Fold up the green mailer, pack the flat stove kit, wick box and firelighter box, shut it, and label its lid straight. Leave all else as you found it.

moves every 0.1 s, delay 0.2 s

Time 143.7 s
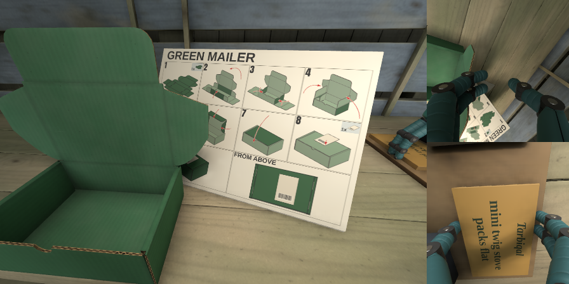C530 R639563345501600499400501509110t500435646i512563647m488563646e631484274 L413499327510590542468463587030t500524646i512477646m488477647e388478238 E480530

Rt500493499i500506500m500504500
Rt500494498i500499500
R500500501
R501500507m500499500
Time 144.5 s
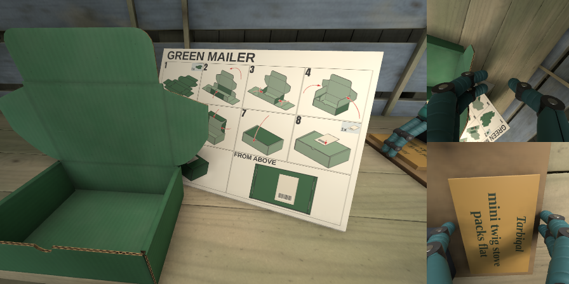C530 R638564348500600499400501509126t500426644i512570646m488570646e629486276 L413499327510590542468463587030t500524646i512477646m488477647e388478238 E480530

hold
R501500500
hold
Rt500505500i500495500m500495500
R500501500t500512500i500488500m500487500
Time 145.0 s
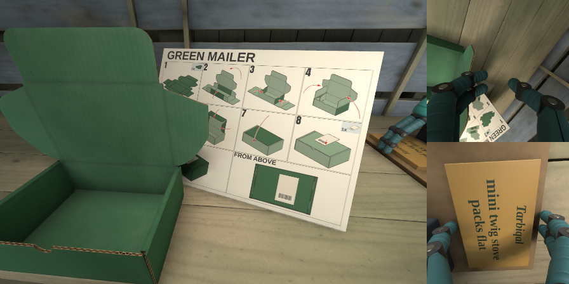C530 R639563351501600499400501509125t500428645i512570646m488570646e626487280 L413499327510590542468463587030t500524646i512477646m488477647e388478238 E480530

R500502500t500512500i500488500m500488500
Rt500509500i500495500m500495500
Rt500496500i500499500m500499500
Rt500507503i500491502m500491502
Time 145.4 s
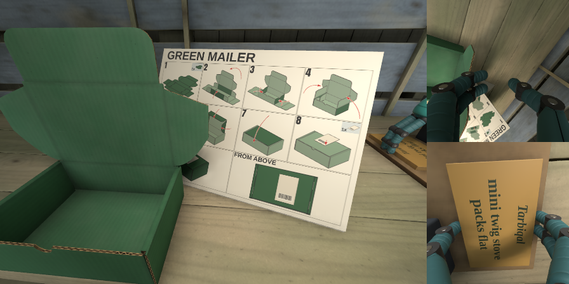C530 R639564351501600499400501509107t500437645i512561646m488561646e626488280 L413499327510590542468463587030t500524646i512477646m488477647e388478238 E480530

Rt500518503i500482502m500482502
Rt500529503i500476502m500476502
hold
Rt500530500i500475500m500475500
hold
Rt500529500
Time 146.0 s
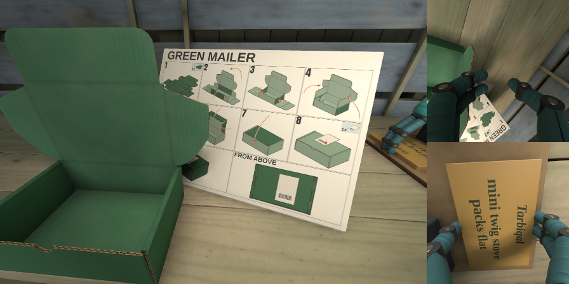C530 R639563351501600499400501509104t500437647i512559647m488559647e626487280 L413499327510590542468463587030t500524646i512477646m488477647e388478238 E480530

hold
R500500498
R499487494
R498471490
R497457488501499500500
R495453485500498500500
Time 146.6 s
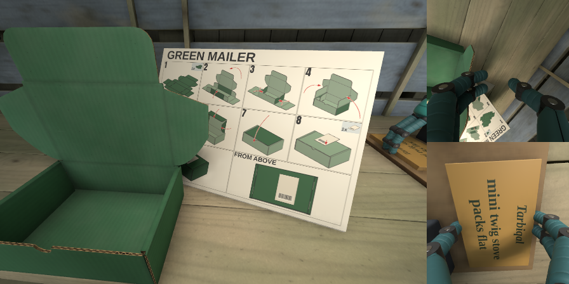C530 R638562350500600499400501509104t500437646i512558647m488558647e627486279 L413499327510590542468463587030t500524646i512477646m488477647e388478238 E480530

R490455480500494500500
R483458476500489500500
R476463470500482501500
R469468466500476501500
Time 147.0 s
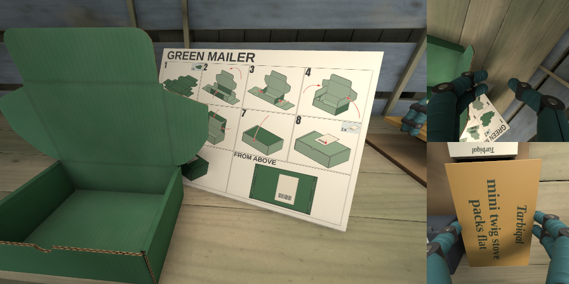C530 R636544344501600500400501505104t500437646i512558647m488558647e635472270 L413499327510590542468463587030t500524646i512477646m488477647e388478238 E480530

R465472463500472501500e480416485
R464473463500471502500e471419487
R466472463501471502500
R466473462501471502500
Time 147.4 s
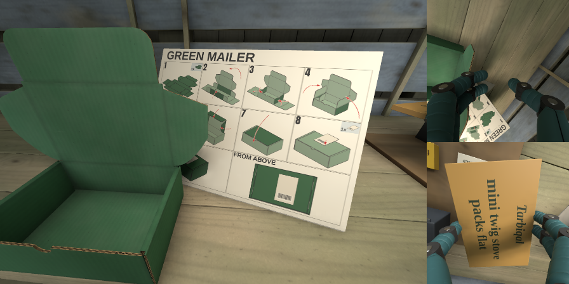C530 R623531330501600500404501472104t500437646i512558647m488558647e633443262 L413499327510590542468463587030t500524646i512477646m488477647e388478238 E480530

R467472462500471502500
R467472463500472502500
R466473464500472501500t500529501i500477501m500477501e500487466
R464474465500472501500e510500466
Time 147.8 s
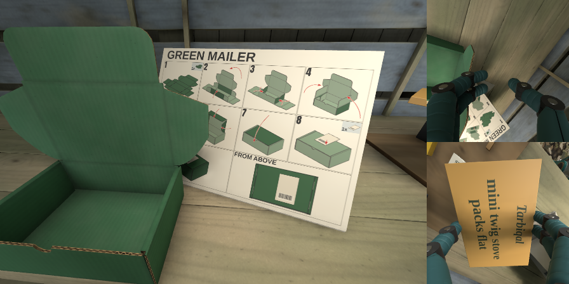C530 R609519314498600501424499435104t500437646i512558647m488558647e623419252 L413499327510590542468463587030t500524646i512477646m488477647e388478238 E480530

R459478469499472501500e513508478
R455482475498474501500
R451490486496478500500
R450497495495482499500
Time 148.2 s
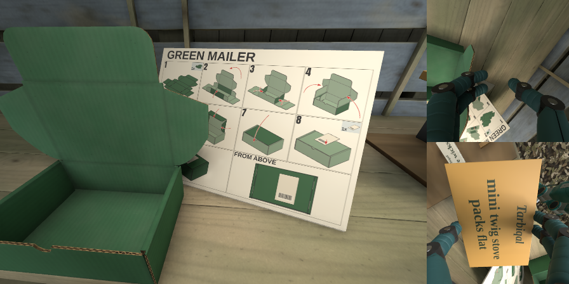C530 R593509299497600500456499410104t500437646i512558647m488558647e625417239 L413499327510590542468463587030t500524646i512477646m488477647e388478238 E480530

R458501500496487499500
R471502501497492499500
R479501500498495500500
R482501500499496500500
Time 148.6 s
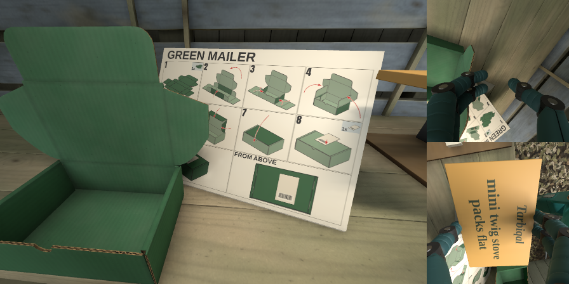C530 R573507295500600494482494402104t500437646i512558647m488558647e630429253 L413499327510590542468463587030t500524646i512477646m488477647e388478238 E480530

R481500501499496500500
R478501501498495499500
R467503498498496498500
R453506493e459531551
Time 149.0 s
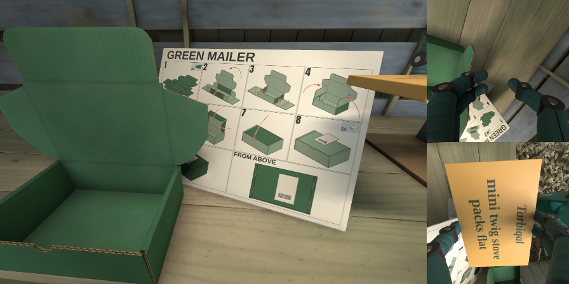C530 R565507295500600491488491401104t500437646i512558647m488558647e633456271 L413499327510590542468463587030t500524646i512477646m488477647e388478238 E480530

R446509489500501499500e454513547
R445510485501505499500e452504541
R446511483501508500500e449503537
R447510483502510500500e445507532
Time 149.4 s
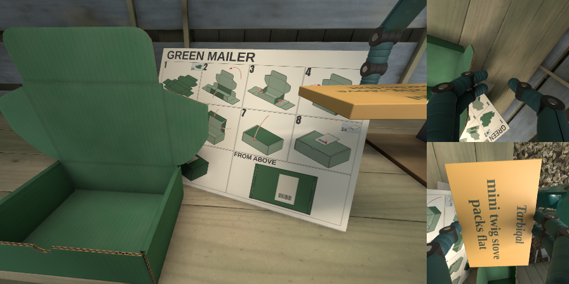C530 R547510292503599490491490401104t500437646i512558647m488558647e617469291 L413499327510590542468463587030t500524646i512477646m488477647e388478238 E480530

R447511483502510500500e441511528
R446510483502510500500e441501522 L500498500501500500500
R447511483501510500500e440499517
R447510484502510500500e440501512
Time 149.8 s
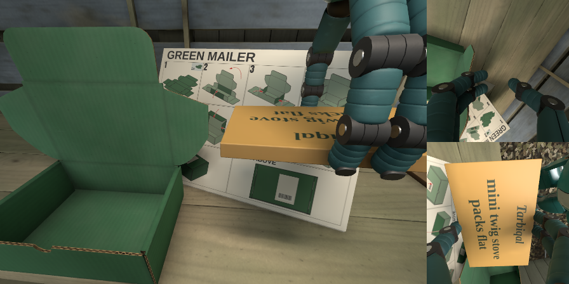C530 R524515285503600493478493403104t500437646i512558647m488558647e593472306 L413499327510590542468463587030t500524646i512477646m488477647e388477238 E480530

R446512488502507501500
R446513494502504501500
R448514505502499501500
R451516514501494501500
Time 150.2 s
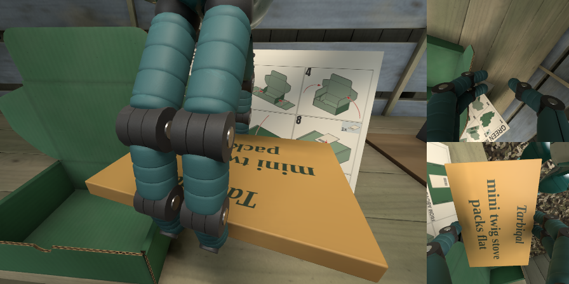C530 R501521279503600495465496406104t500437646i512558647m488558647e567473311 L413499327510590542468463587030t500524646i512477646m488477647e388478238 E480530

R453517522501490502500
R454517526502488503500
R454516527502488503500
R455517527502488502500
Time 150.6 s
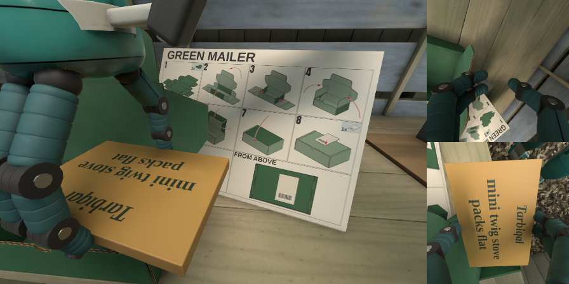C530 R479528284503600497471498404104t500437646i512558647m488558647e548477309 L413499327510590542468463587030t500524646i512477646m488477647e388478238 E480530

R460515524502489502500
R467512521502491502500
R480506514501494502500
R493502506
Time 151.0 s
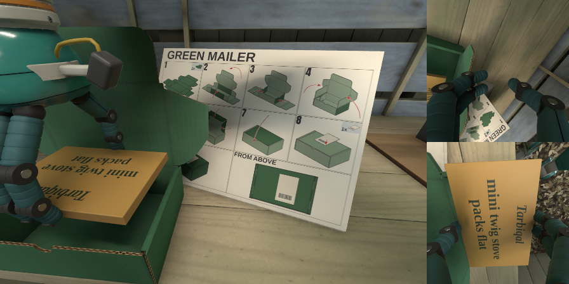C530 R460536294502600499488499401104t500437646i512558647m488558647e533479305 L413499327510590542468463587030t500524646i512477646m488477647e388478238 E480530

hold
hold
hold
hold
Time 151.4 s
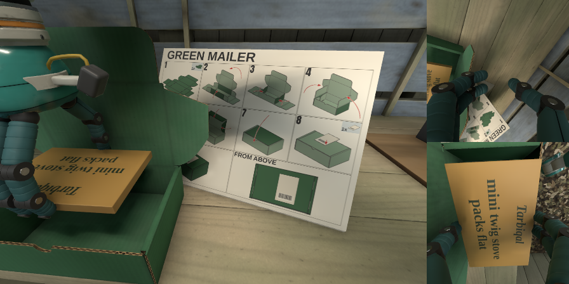C530 R455538297500600500493500400104t500437646i512558647m488558647e529479303 L413499327510590542468462587030t500524646i512477646m488477647e388478238 E480530

R500513503
R501528505500501500500
R501539503
R501539501
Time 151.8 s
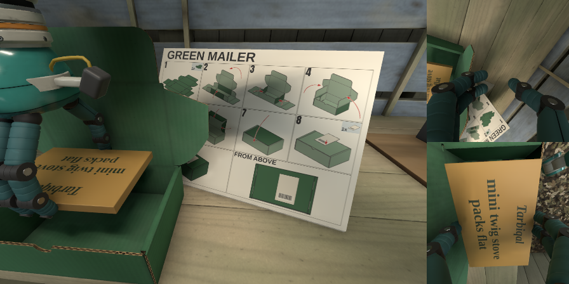C530 R455540298500600500493500400104t500437646i512558647m488558647e530480303 L413499327510590543468462587030t500524646i512477646m488477647e388478238 E480530

R500537500e497516494
R500532500501500500500
R500525500
R500518499
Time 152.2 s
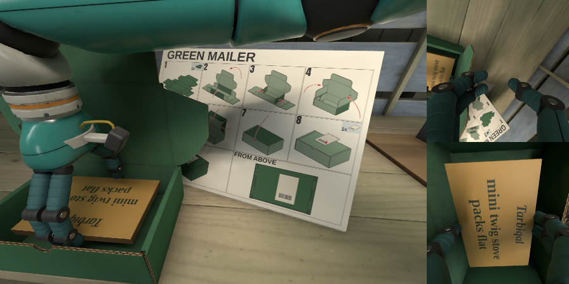C530 R456557299500600500492500400104t500437646i512558647m488558647e529489301 L413499327510590542468463587030t500524646i512477646m488477647e388478238 E480530

R500509500
R500502500
hold
hold
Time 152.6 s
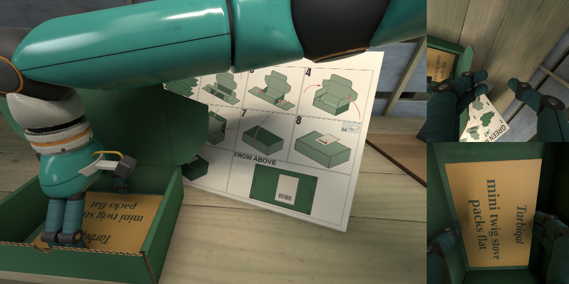C530 R456565299501600501493501400104t500437646i512558647m488558647e529493299 L413499327510590542468463587030t500524646i512477646m488477647e388478237 E480530

hold
R500500500t500522502i500482501m500482501
Rt500508501i500494501m500494501
Rt500499500i500501500m500501500
Rt500498500i500502500m500502500
Rt500497500i500503500m500503500
Rt500496500i500504500m500504500
Ri500505500m500505500
hold
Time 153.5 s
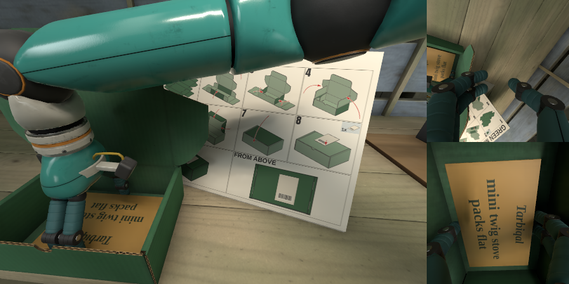C530 R456566299500600501493501400109t500435646i512561647m488560647e529493299 L413499327510590542468463587030t500524646i512477646m488477647e388478238 E480530

Rt500497499
Rm500502500
R500497500t500497498
R500484500i500502499m500502499
R500468500t500496498i500503499m500503499
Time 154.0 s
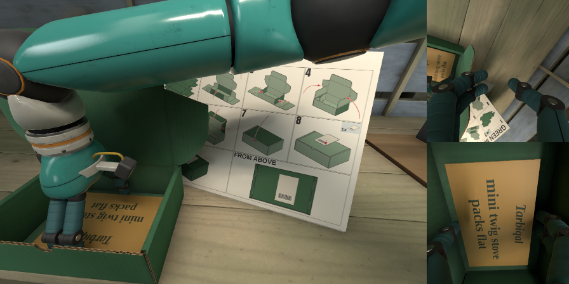C530 R456566299500600501493501400113t500434646i512564647m488564647e529493299 L413499327510590542468463587030t500524646i512477646m488477647e388478238 E480530

R500458500
R501457498
R504460494i500503499
R507468490t500499500i500501500m500499500
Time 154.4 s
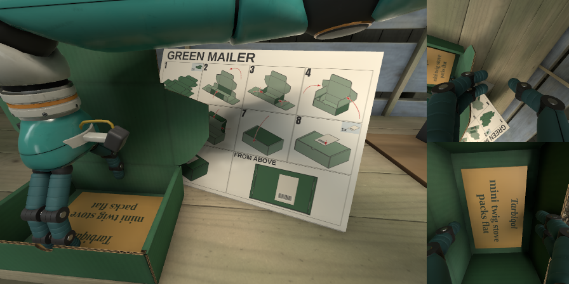C530 R455552299500600501493501400116t500432645i512565647m488566647e530488301 L413499327510590543468462587030t500524646i512477646m488477647e388478238 E480530

R506482492t500502501i500499500
Rt500503501
hold
hold
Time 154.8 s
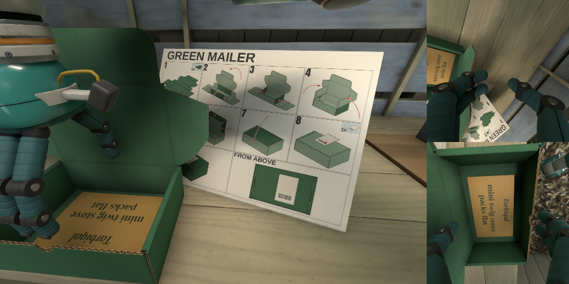C530 R458541296500600501492501400117t500432645i512566646m488566646e532481304 L413499327510590542468463587030t500524646i512477646m488477647e388478238 E480530

hold
R517497498499507499500t500504500i500495500m500495500
R535493495499515499500t500511500i500487500m500488500e530497512
R547491494499521499500t500511500i500487500m500488500
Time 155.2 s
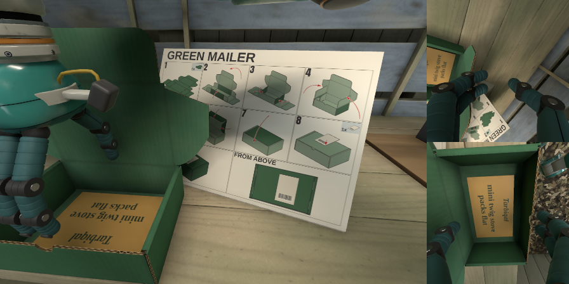C530 R458541296500600501492501400115t500433645i512565646m488565646e532481303 L413499327510590542468463587030t500524646i512477646m488477647e388478238 E480530

R552490494499523499500t500509500i500494500m500489500
R555491494499524498500t500506500i500495500m500495500
R555490495499525498500t500505500m500497500
R555491497499526498500t500497500i500495500m500496500
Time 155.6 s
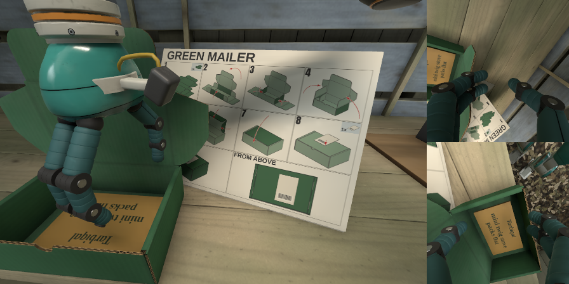C530 R478537293501600499462500408090t500445645i512553646m488552646e548481309 L413499327510590542468463587030t500524646i512477646m488477647e388478237 E480530

R556492500499526498500t500507501i500489500m500489500
R556493502499526498500t500501500i500499500m500499500
R556493504499527498500t500502499m500503500
R556493505499528498500t500499499
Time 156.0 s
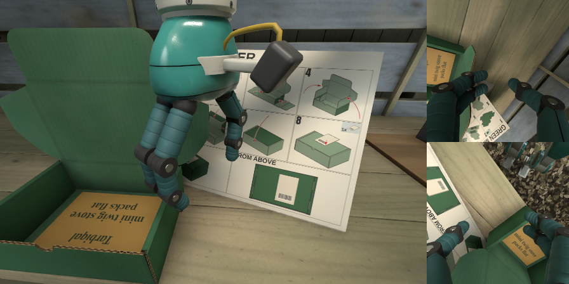C530 R502533292503600498430500429078t500449646i512545646m488545646e570480310 L413499327510590542468463587030t500524646i512477646m488477647e388478237 E480530

R555493505499527498500
R555493505499527497500
R555493505499527497500e555476472
R555493505499527498500
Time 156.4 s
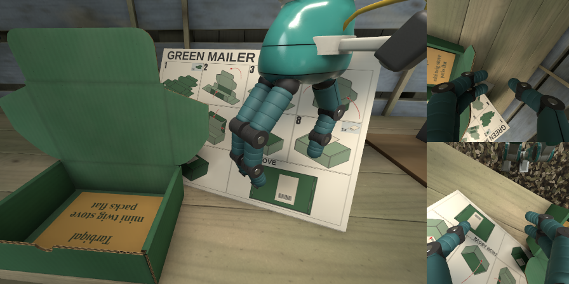C530 R526530294503600496407502462082t500449645i512549646m488549646e596476304 L413499327510590542468462587030t500524646i512477646m488477647e388478237 E480530

R556494505499527498500
R556497505500527499500
R556499504501527499500
R556501503501527499500
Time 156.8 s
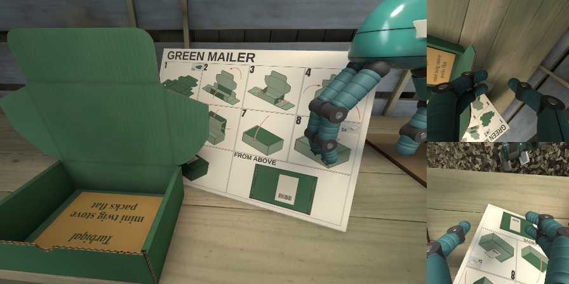C530 R550527296504600493400504502082t500449645i512549646m488549646e619464290 L413499327510590542468463587030t500524646i512477646m488477647e388478237 E480530

R556503503502528500500
R557504503502528500500
R557504503502528500500
R556505503502528500500
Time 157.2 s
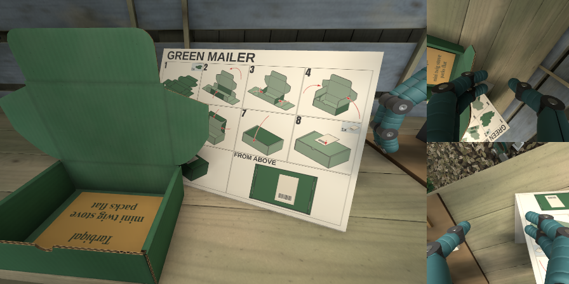C530 R575528297501600495409504542083t500449645i512549646m488549646e633448267 L413499327510590542468463587030t500524646i512477646m488477647e388478237 E480530

R556506503502528500500e498474467
R555507507502528500500
R554509511502528499500
R553513515501528499500
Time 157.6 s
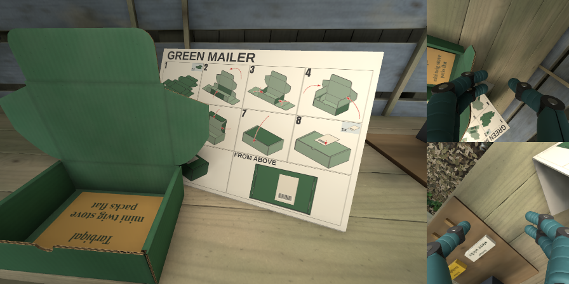C530 R599530299499600497434502576083t500449645i512549646m488549646e634433249 L413499327510590542468462587030t500524646i512477646m488477647e388478238 E480530

R551515518501529499500
R550516520501529499500
R548517520501528498500
R544520518500525498500
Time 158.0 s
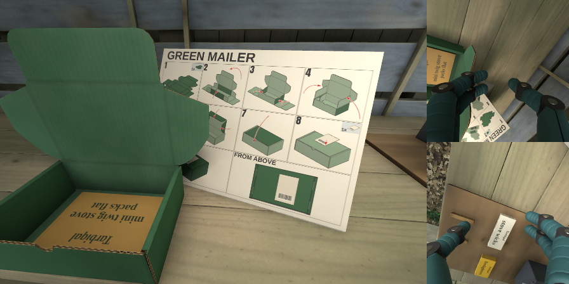C530 R621536305499600499472501596083t500449645i512549646m488549646e634431247 L413499327510590542468463587030t500524646i512477646m488477647e388478237 E480530

R536523516500520499500
R522526510501512499500
R509526504501505499500
R502517500
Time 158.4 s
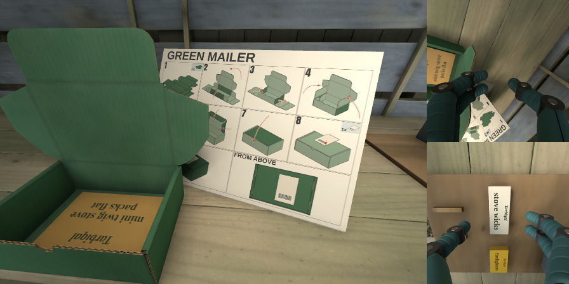C530 R639545313500600499505501600083t500449645i512549646m488549646e635439254 L413499327510590542468463587030t500524646i512477646m488477647e388478237 E480530

hold
hold
R499500500500500500500
R499502500t500506500i500495500m500495500
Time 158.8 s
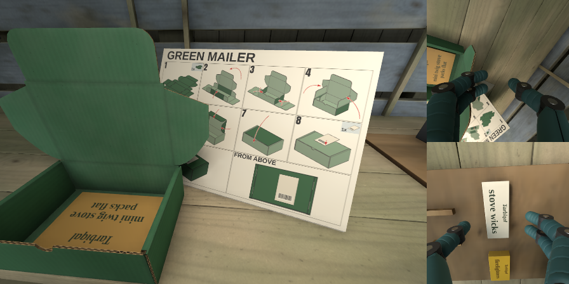C530 R640551313501600500508500600083t500449645i512549646m488549646e636443257 L413499327510590542468462587030t500524646i512477646m488477647e388478237 E480530

R500513500t500514500i500487500m500488500
R500524499500501500500m500488500
R500527499i500488500m500488500
R500524499t500510500i500488500m500488500
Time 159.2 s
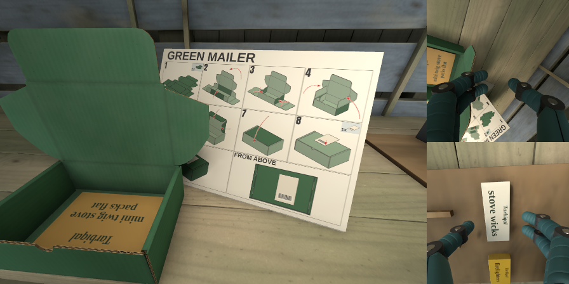C530 R640555313501600500508500600066t500458645i512541646m488542646e636444258 L413499327510590542468462587030t500524646i512477646m488477647e388478238 E480530

R500514500t500511500i500488500m500488500
Rt500508500i500499500m500494500
Rt500506499i500496499m500496499
Rt500516495i500488497m500489497
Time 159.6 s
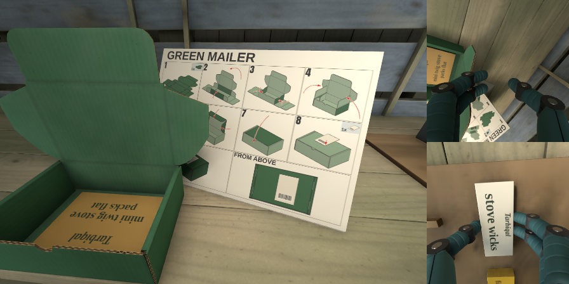C530 R640563313501600500509500600044t500468646i512529647m488529647e637450262 L413499327510590542468463587030t500524646i512477646m488477647e388478237 E480530

R500501500t500525491i500479494m500481494
Rm500481494
Rt500525491i500478494m500479494
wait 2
R500483499
R498466497
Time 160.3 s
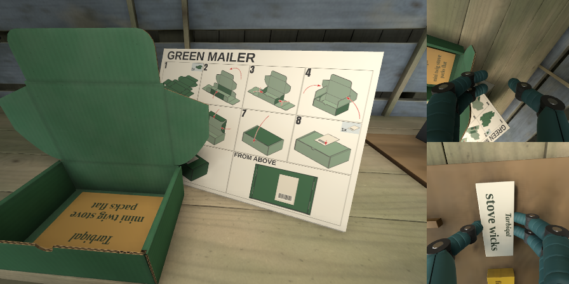C530 R640563313501600500508500600041t500470645i512529646m488529646e637450262 L413499327510590542468462587030t500524646i512477646m488477647e388478238 E480530

R491457495
R481459493500499500500
R468466491500498500500
R456474489500497500500
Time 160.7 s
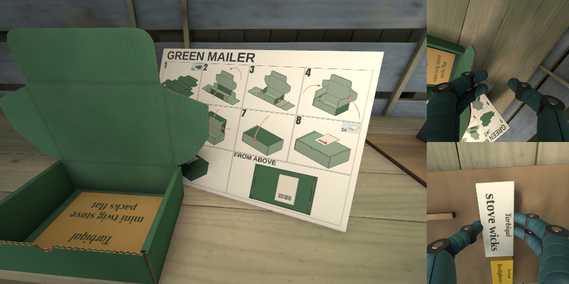C530 R638551311501600500509500600041t500470645i512528646m488529646e636442257 L413499327510590542468462587030t500524646i512477646m488477647e388478238 E480530

R450480488500497500500e498489489
R448482488500497500500
R448483488500497500500
R447484489499496500500
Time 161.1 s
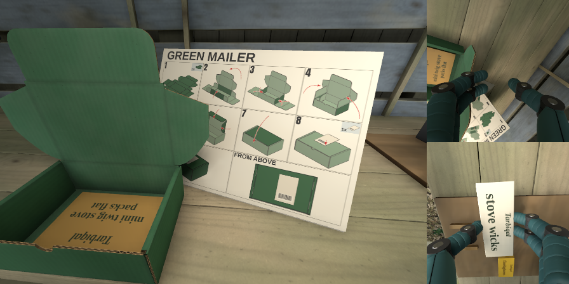C530 R621539307502600501505499600041t500470645i512528646m488529646e634434250 L413499327510590542468463587030t500524646i512477646m488477647e388478237 E480530

R447486490498494499500
R446488490498491499500
R445489491497489499500
R444490492495487498500
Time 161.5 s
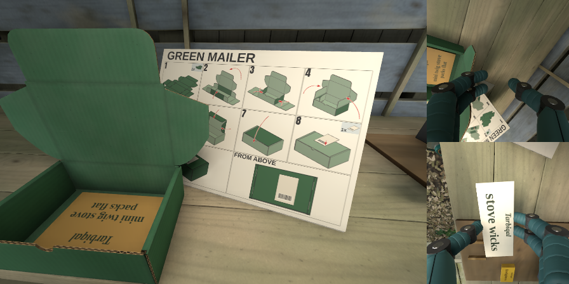C530 R598532302503600500498500600041t500470645i512528646m488529646e634434251 L413499327510590542468463587030t500524646i512477646m488477647e388478238 E480530

R444492493495485498500
R444493493496485498500e484545552 Le499500500
R444495491496486499500
R445498490497486499500
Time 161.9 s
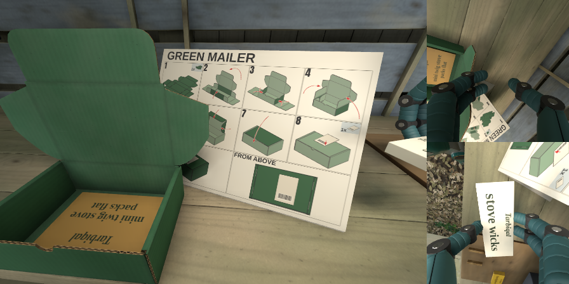C530 R575528299506600496480505598041t500470645i512528646m488529646e633448267 L413499327510590542468463587030t500524646i512477646m488477647e388478238 E480530

R445502488499486500500
R445504487500486501500
R445506486500487502500
R446506486500487502500
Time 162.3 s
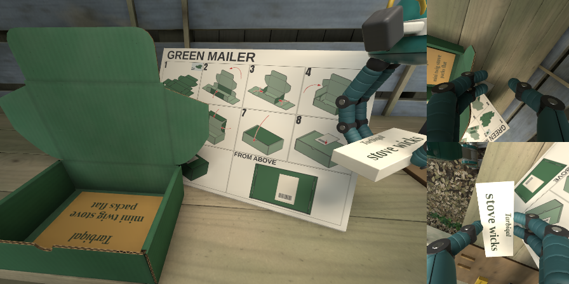C530 R551527295509599494460509591041t500470645i512528646m488529646e620466289 L413499327510590542468462587030t500524646i512477646m488477647e388478237 E480530

R446506486501487501500
R445506486501486501500
R445506486500486502500
R446505486500487502500e441500513
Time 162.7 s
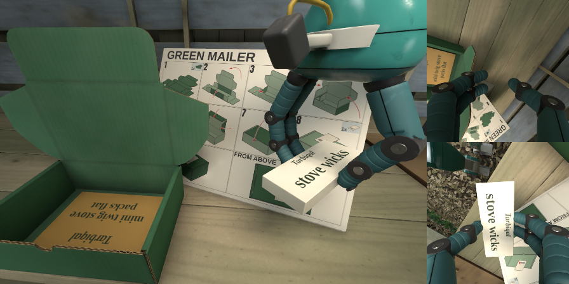C530 R527529289508600496443508582041t500470645i512528646m488529646e596477304 L413499327510590542468463587030t500524646i512477646m488477647e388478238 E480530

R446505486501487502500e442491509
R446505488501486502500e443495504
R446506490500486502500e445502499
R446506495500485502500
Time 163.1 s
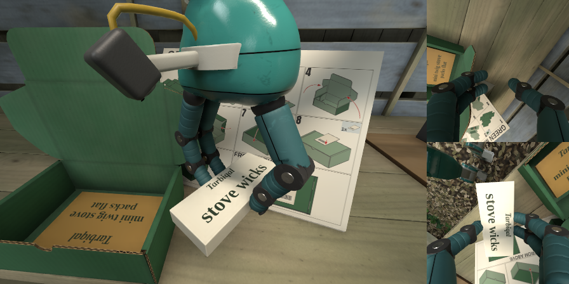C530 R503532283507600498427506569041t500470645i512528646m488529646e569479310 L413499327510590542468462587030t500524646i512477646m488477647e388478237 E480530

R447505505500484502500
R449506514500483502500
R451506522500482503500
R452505526500482503500
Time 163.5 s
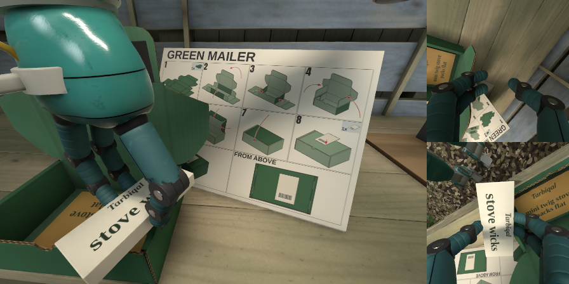C530 R480534282505600500414505550041t500470645i512528646m488529646e547479309 L413499327510590542468462587030t500524646i512477646m488477647e388477238 E480530

R453505528500482503500
R454505528500482503500
R460504525500484502500
R468503520501487502500
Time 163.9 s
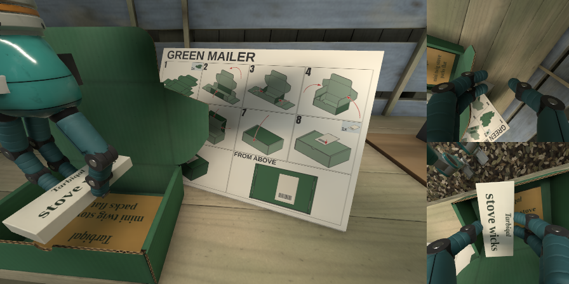C530 R459537292503600500403503526041t500470645i512528646m488529646e531479304 L413499327510590542468463587030t500524646i512477646m488477647e388477238 E480530

R482502512501493502500
hold
hold
hold
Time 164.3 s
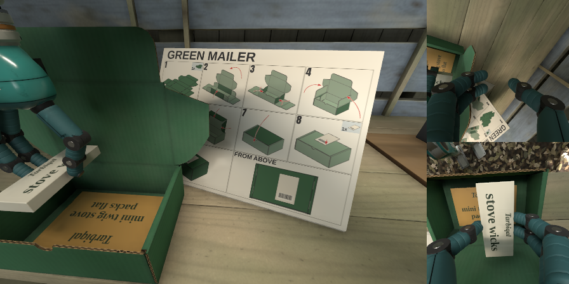C530 R446538300501600500400501508041t500470645i512528646m488529646e520478298 L413499327510590542468463587030t500524646i512477646m488477647e388477238 E480530

R500513502
R500526502
R500535501
R500535501e498515494
